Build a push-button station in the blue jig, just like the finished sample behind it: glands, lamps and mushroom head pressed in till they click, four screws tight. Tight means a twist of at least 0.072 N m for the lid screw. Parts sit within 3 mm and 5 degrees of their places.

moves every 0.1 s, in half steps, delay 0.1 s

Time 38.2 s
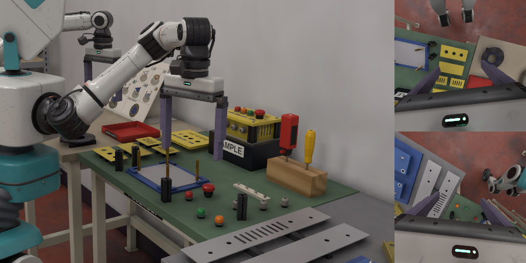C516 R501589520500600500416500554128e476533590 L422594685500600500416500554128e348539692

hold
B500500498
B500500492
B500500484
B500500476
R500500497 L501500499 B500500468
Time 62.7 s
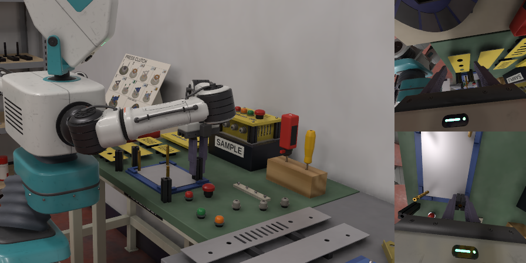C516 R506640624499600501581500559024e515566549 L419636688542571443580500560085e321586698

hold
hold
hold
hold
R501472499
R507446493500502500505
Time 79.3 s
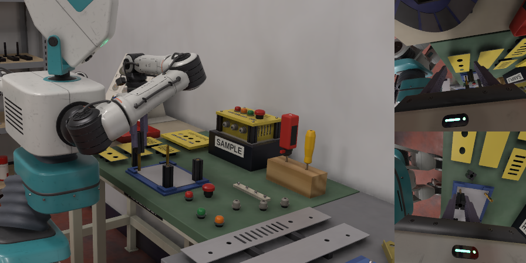C516 R458624642503600497580499560024e496552583 L419636688542571443580500560085e321586698

hold
hold
R500520500e500500500
R500540500
R500558500
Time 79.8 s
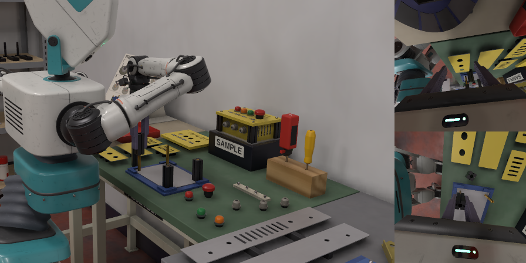C516 R458626642500600500580500560024e500554580 L419636688542571443580500560085e321586698

R501580499
R500550500
R500530500500500500514
R500518500500500500500
hold
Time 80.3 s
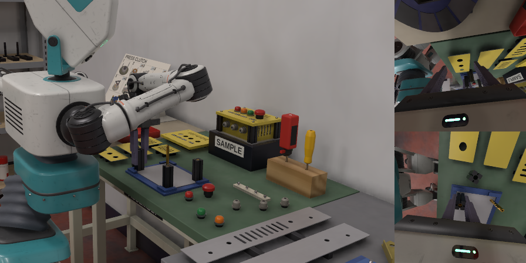C516 R458640642500600500580500560024e501560582 L419636688542571443580500560085e321586698

hold
hold
hold
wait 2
R500472500
R499442501
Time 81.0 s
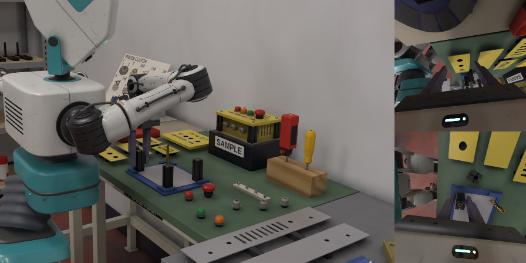C516 R458639642500600500580500560038e501560582 L419636688542571443580500560085e321586698

R498420509500504500500
R497416519500512500503
R489450536500522500500
R486492552500532500505
R484514559500536500500
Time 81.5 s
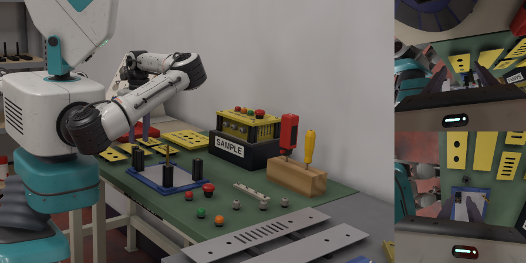C516 R456622648500600500587500549042e497552583 L419636688542571443580500560085e321586698

R484520556500534500500
R488516543500526500500
R492510530501516499500
R495506514501508499500
hold
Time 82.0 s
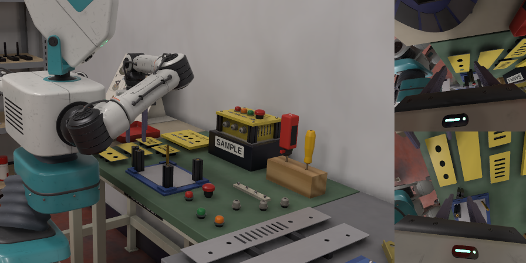C516 R453626660500600499596500526043e488554594 L419636688542571443580500560085e321586698

hold
hold
hold
R500522500501502501500
R500544500
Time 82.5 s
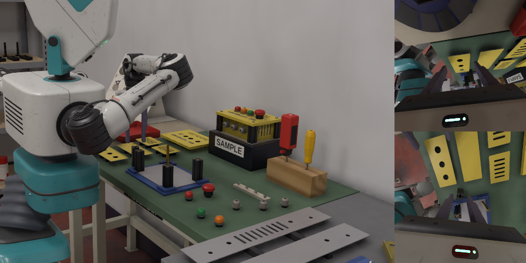C516 R453627660500600500597500526043e488554594 L419636688542571443580500560085e321586698

R500556500
R500556500
R500548500
R500536500
R499520501
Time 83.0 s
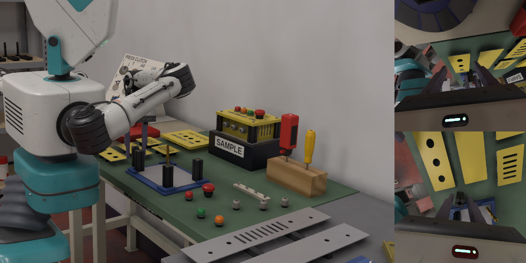C516 R453641660500600500597500525043e490561595 L419636688542571443580500560085e321586698

R500506500
hold
R501500499501500499460
R500500500500500500460
R500500500500500500460
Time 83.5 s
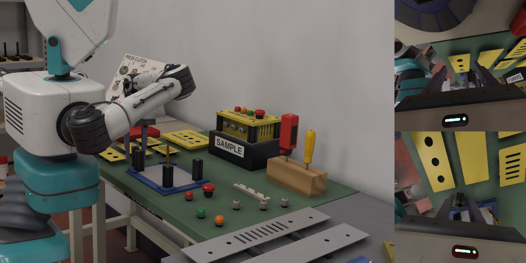C516 R453643660500600501597500525043e490562596 L419636688542571443580500560085e321586698

hold
R500500500500500500460
hold
hold
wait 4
R501472501e497480494
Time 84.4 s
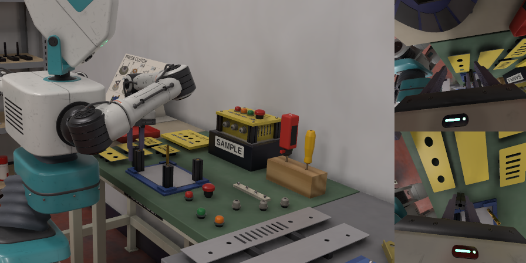C516 R453643660500600500597500525024e490562596 L419636688542571443580500560085e321586698

R507442501499498499500
R528428499494488497500
R552426499488478495500
R568436500483474492500
R571450499481472491500
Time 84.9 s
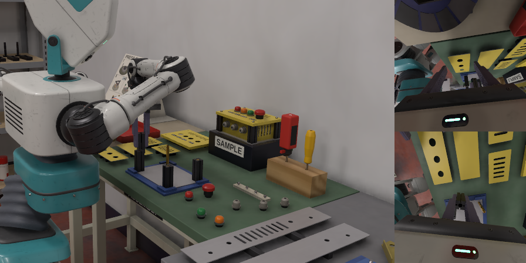C516 R460628660502600496594499534024e489556594 L419636688542571443580500560085e321586698

R571468499484470491500
R568484500485470492500
R554494500488478492500
R537498501491486495500
R518498501496492496500
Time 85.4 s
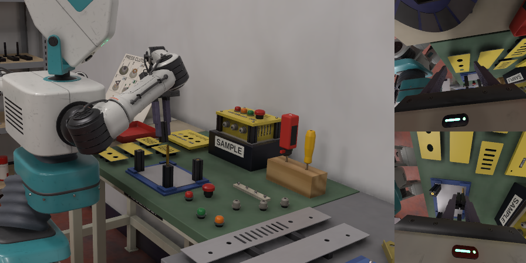C516 R478620660511598483582500557024e484556598 L420636688542571443580500560085e321586698

hold
R500500500
hold
hold
R500508500
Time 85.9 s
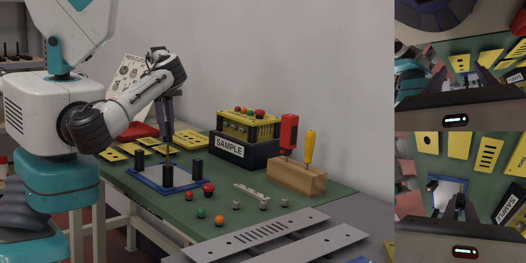C516 R480620660514597482580500560024e483556598 L419636688542571443580500560085e321586698

R500516500
R500516500
R500512500
R501508499
R503504497
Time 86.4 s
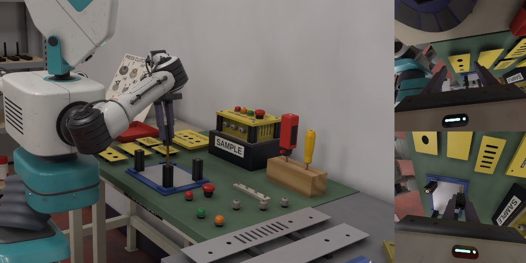C516 R480623660514597482580500559024e484557598 L419636688542571443580500560085e321586698

R504504496
R504506496
R504504496
R504502496501500501500
R505502494509500508500
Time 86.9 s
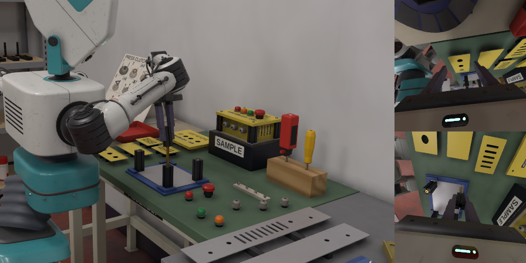C516 R480624660513598483580500560024e485557598 L419636688542571443580500560085e321586698

R505504494518500513500
R504504496522500517500
R504506496521500516500
R503504497512500511500
R501500499503500503500
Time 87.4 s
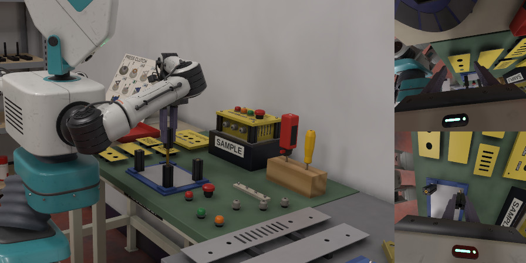C516 R481625659500600500580500560024e497558586 L420636688542571443580500560085e321586698

hold
hold
R500518500
R500538500
R500560500
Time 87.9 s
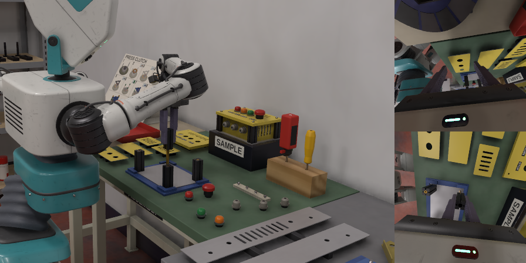C516 R481625659500600501580500560024e498559585 L419636688542571443580500560085e321586698

R500584500
R501556501
R500532500501500499514
R500518500
hold
